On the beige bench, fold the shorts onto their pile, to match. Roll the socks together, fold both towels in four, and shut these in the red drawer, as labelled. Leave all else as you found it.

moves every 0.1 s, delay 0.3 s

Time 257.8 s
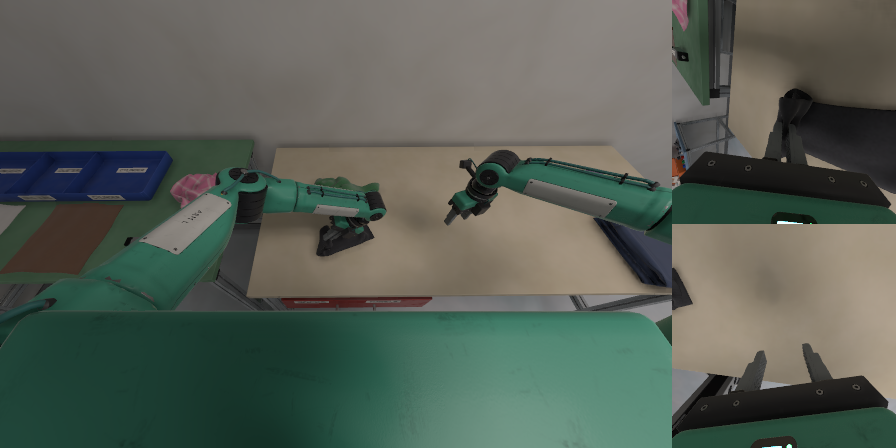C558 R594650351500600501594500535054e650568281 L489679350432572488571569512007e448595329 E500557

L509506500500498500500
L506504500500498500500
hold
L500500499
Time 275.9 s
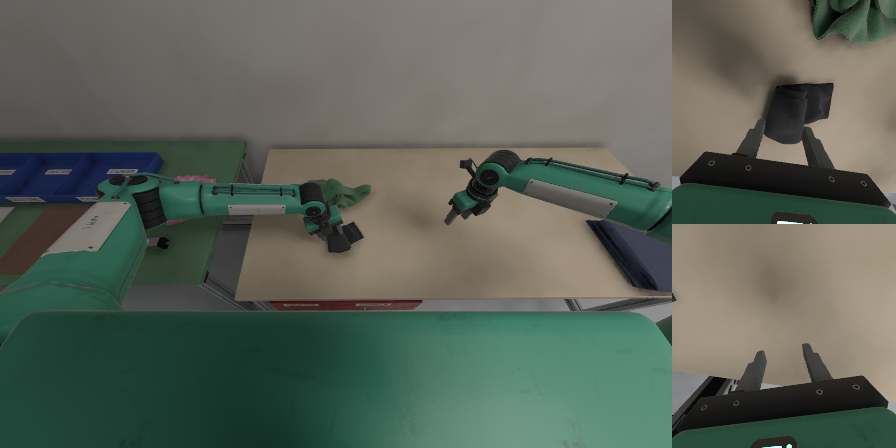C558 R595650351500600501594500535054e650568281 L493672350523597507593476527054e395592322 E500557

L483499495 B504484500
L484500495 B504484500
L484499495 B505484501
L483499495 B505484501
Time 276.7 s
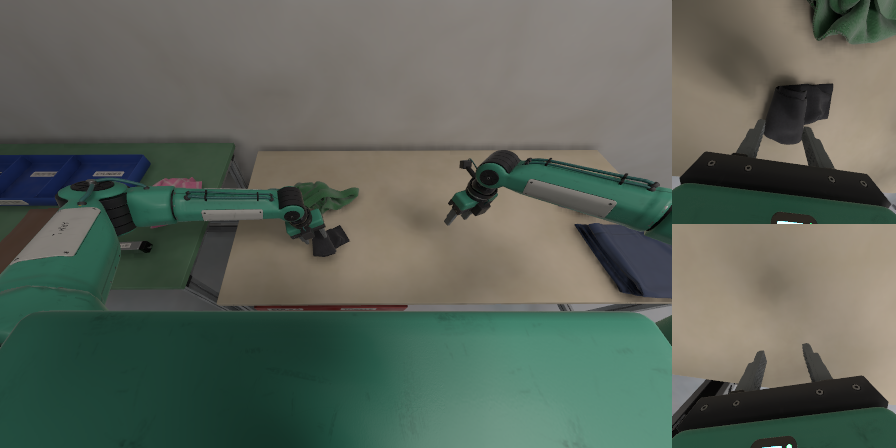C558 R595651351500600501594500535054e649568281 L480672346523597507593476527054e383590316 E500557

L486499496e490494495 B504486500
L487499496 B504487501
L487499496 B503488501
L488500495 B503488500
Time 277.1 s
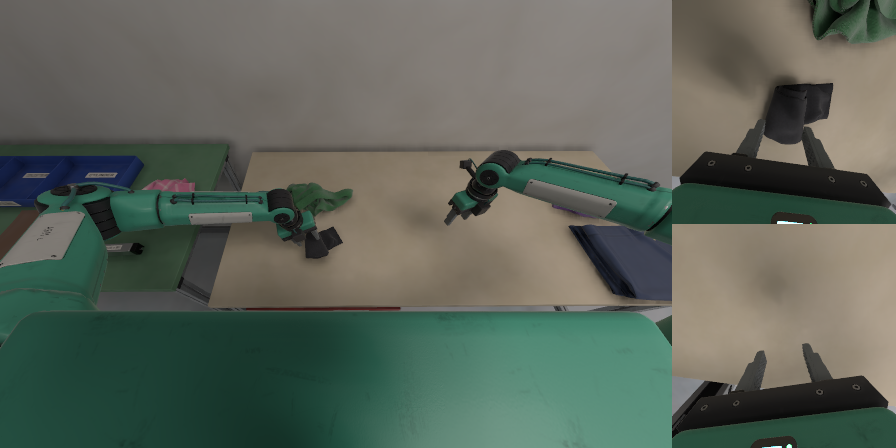C558 R595651352500600501594500535054e650568281 L473672345524597507593476527054e377589313 E500557

L489500496 B503489500
L490500497 B503491500
L491499497 B502492500
L492499497 B502493500
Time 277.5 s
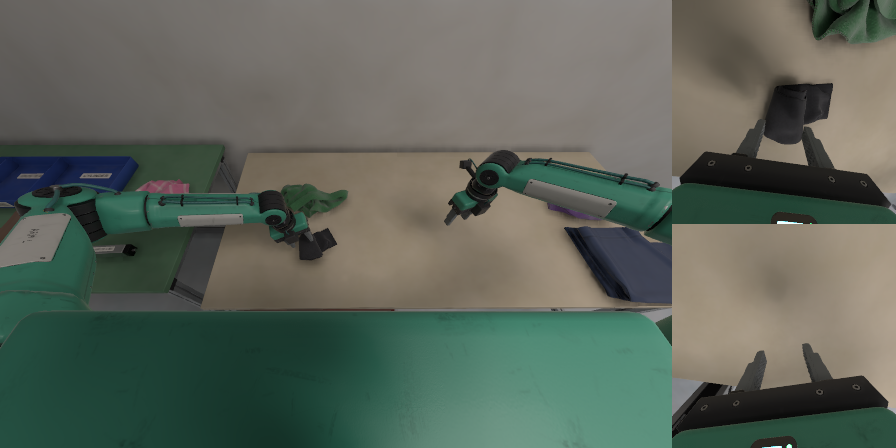C558 R595651351500600501594500535054e650568281 L468672343523597507593476527054e373587310 E500557

L494499497 B502494500
L495499498 B501496500
L496500499 B501497500
hold
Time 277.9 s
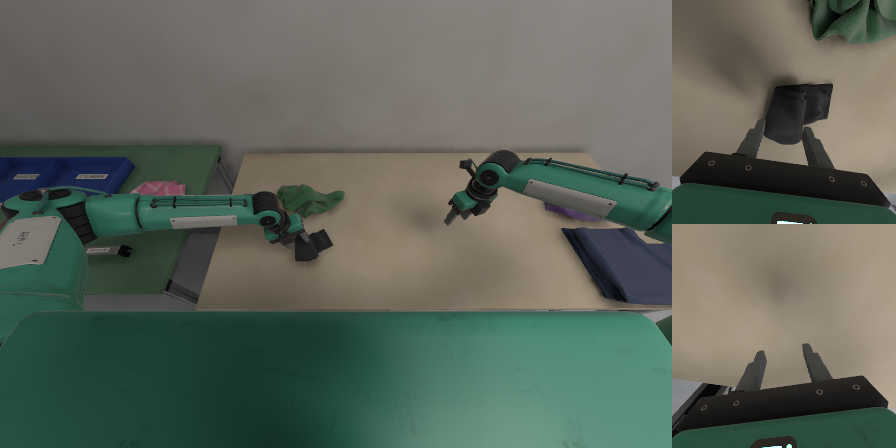C558 R595651352500600501594500535054e650568281 L465672342523597507593476527054e371586308 E500557

hold
L499499499
hold
hold
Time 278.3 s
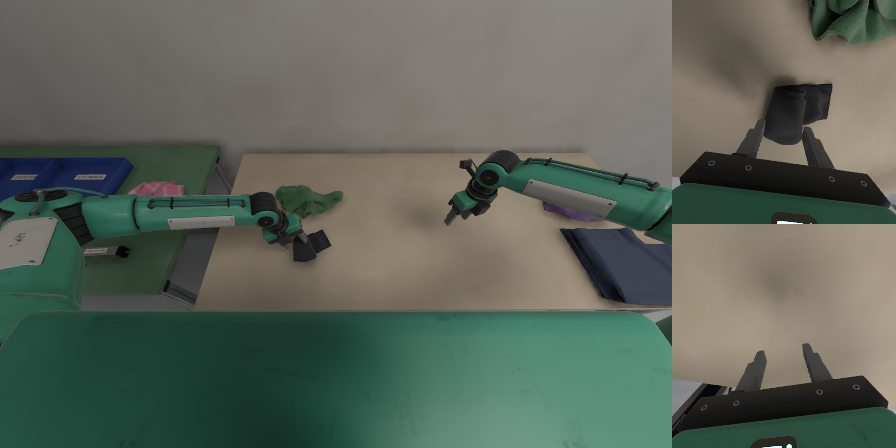C558 R595651351500600501594500535054e650568281 L464672342523597506593476527054e370586307 E500557

L498504500501501498500
L497509501501503496500
L497514501502505494500
L498517501502505493500
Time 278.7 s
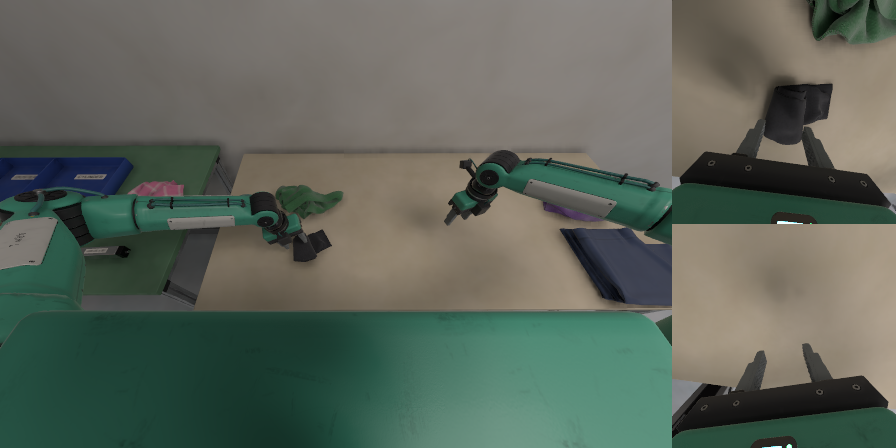C558 R595651352500600501594500535054e651568281 L464672342524597507593475526054e370586307 E500557

L498519500501503495500
L499519499
L500515499
L501510499
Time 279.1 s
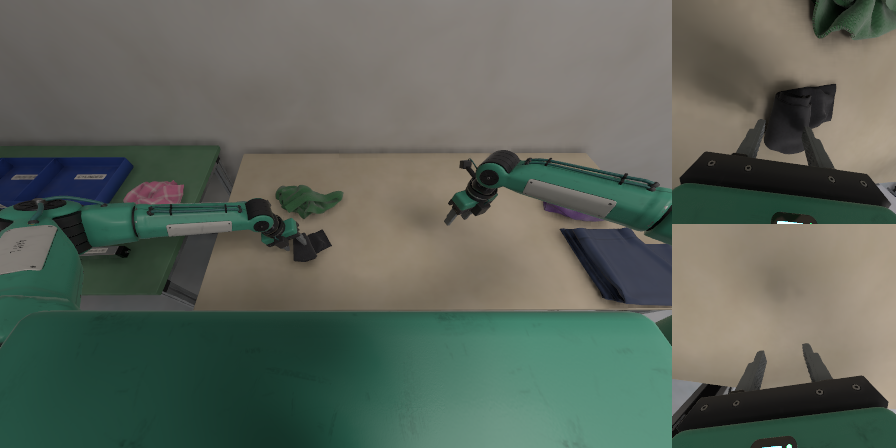C558 R595651352500600501594500535054e651568281 L463679343532594507592467520054e368589304 E500557

L500505498
hold
hold
hold
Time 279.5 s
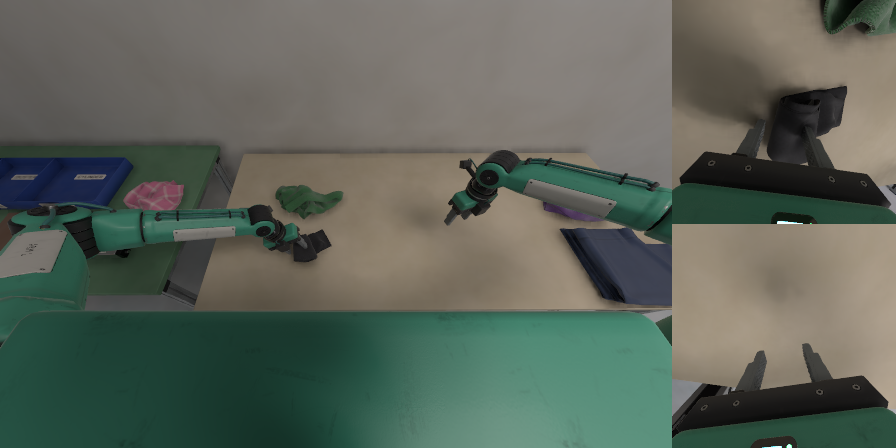C558 R595651352500600501594500535054e650568281 L463685343533594507592466519054e369592303 E500557

L501500500500500498496
L503500500501500496489
L504499500501500494500
L504499500501500492494e497500497
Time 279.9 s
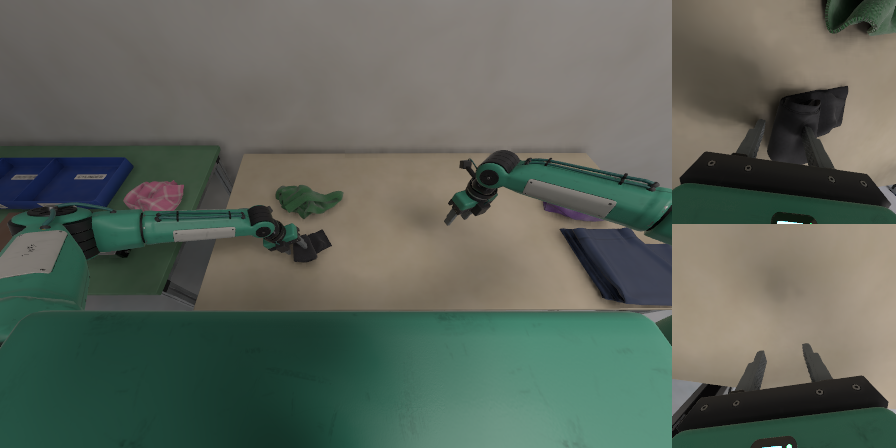C558 R595651352500600501594500535054e651568281 L463685343534594507592466519054e369593303 E500557

L504500500502500492500
L503500500502500492495
L503499499502500492500
L502499500502500491497
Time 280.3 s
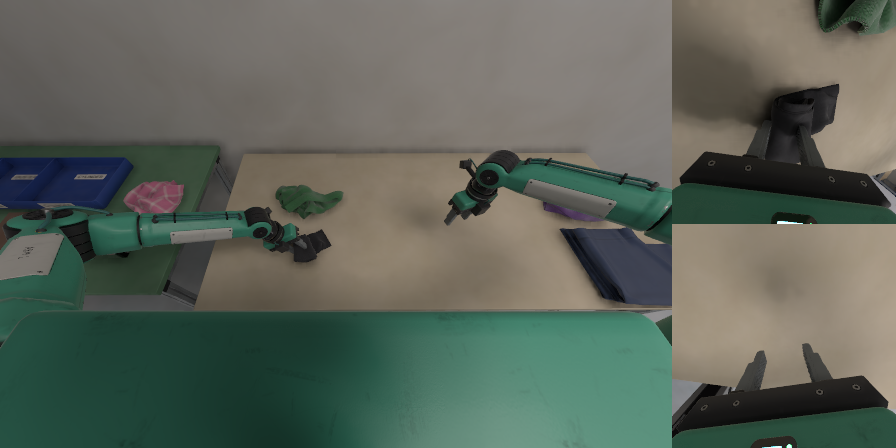C558 R595651352500600501594500535054e651568281 L465685343543590509588456519038e368593302 E500557

L503499500502500491500
L502499500502500492497
L502499499502500492500
L502500499502500491497
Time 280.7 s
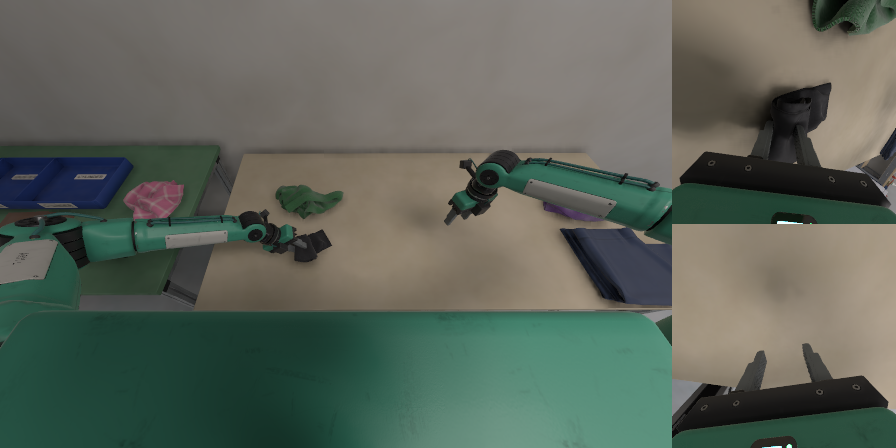C558 R595651352500600501594500535054e651568281 L466685344554583511582445517030e366594298 E500557

L502500499501500491500
L502499500501500492497
L501499500502499494500
L500499500502499495500e499503496
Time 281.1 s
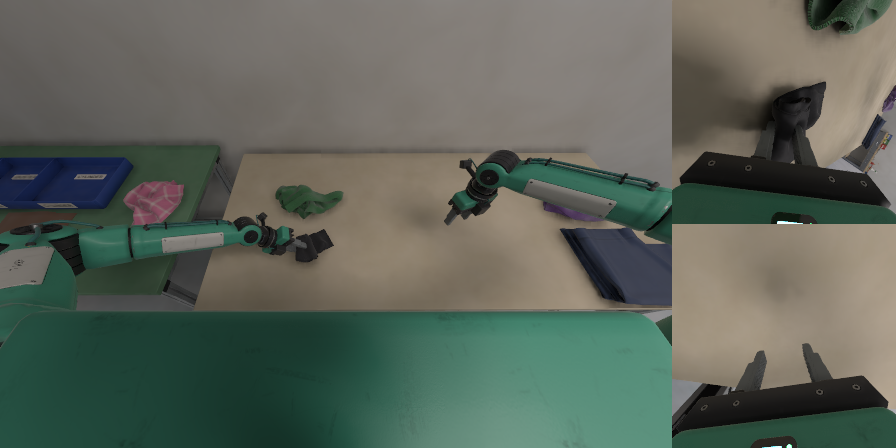C558 R595651352500600501594500535054e651568281 L467685344564576513574435515025e364596295 E500557

hold
hold
hold
hold
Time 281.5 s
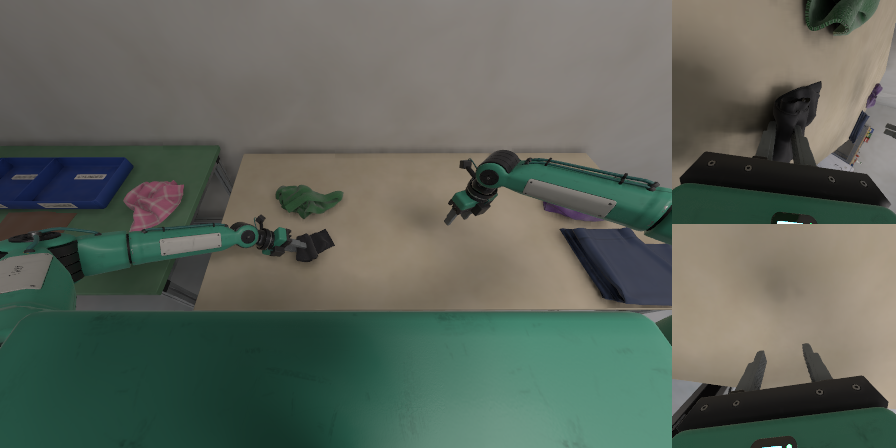C558 R595651352500600501594500535054e651568282 L467685344570570515568428514022e363598292 E500557

L500499499500500500490
L501499499500500500490
L501500499500500500491
L500500499500501500493
L500500499500500500494
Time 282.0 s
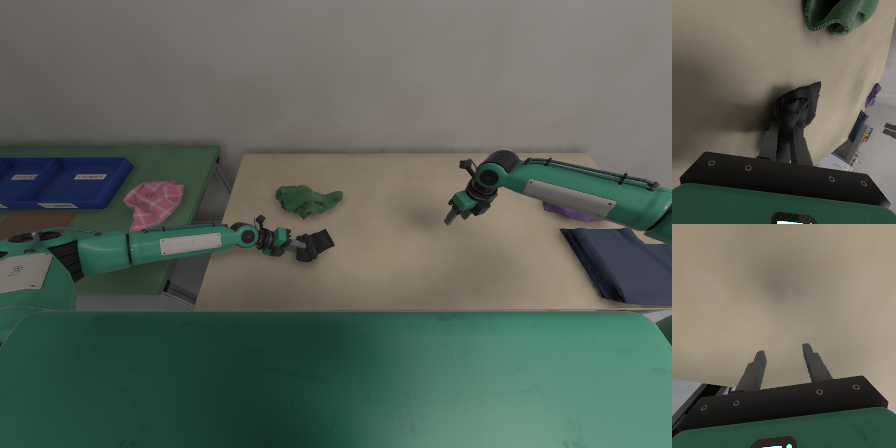C558 R595651352500600501594500535054e651568282 L467685344570569515568428514015e363598292 E500557

L500500499500500500494
L500500499500500500494
hold
hold
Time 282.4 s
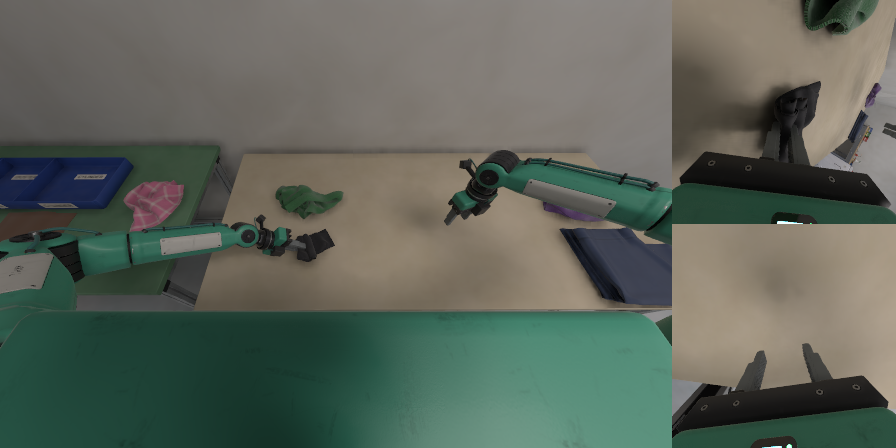C558 R595651352500600501594500535054e651568282 L467685344570569515568428514012e363598292 E500557

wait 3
L500498499499500504500
L500496499499500507500
L500495499498500510500
L500493499497500513500
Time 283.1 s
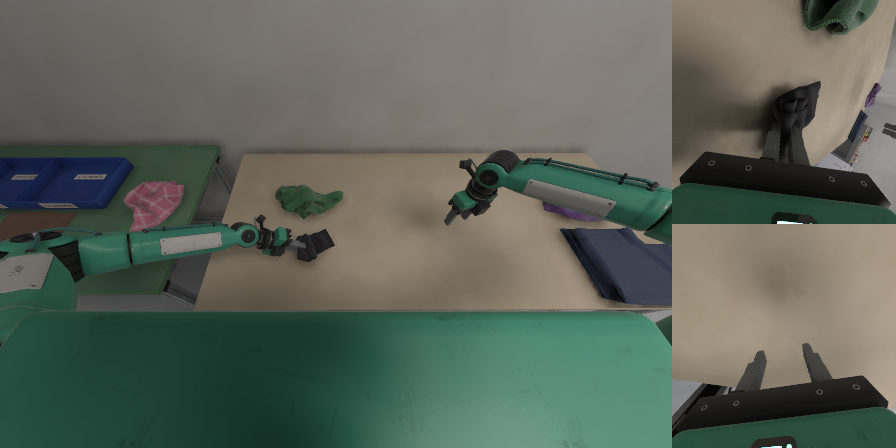C558 R595651352500600501594500535054e651568282 L467685344570570515568429515011e363598292 E500557

L500492499497500514500
L500493499497499514500
L500494500497499514500
L502493500497499513500
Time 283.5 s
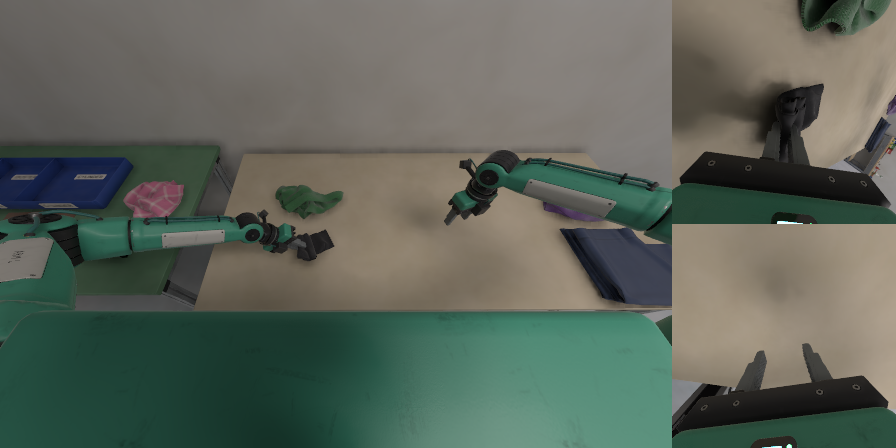C558 R595651352500600501594500535054e651568281 L468682344557581512579441517011e365592298 E500557

L502493499497499513500
L501493499497499514500
L501492500497499514500e519491521
L502493500497499514500e521491522
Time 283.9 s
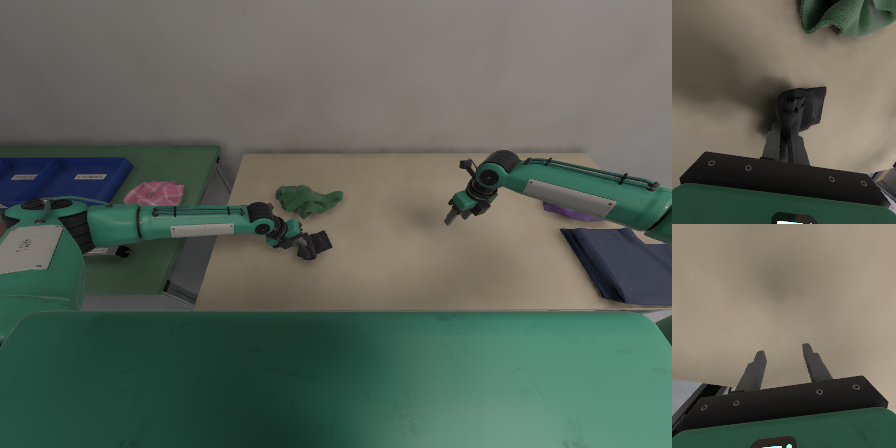C558 R595651352500600501594500535054e651568281 L468680344540591509589459521011e369590305 E500557

L502494500497499514500e523493521
L502495499497499514500
L502496499497499514500
L502497500497498514500
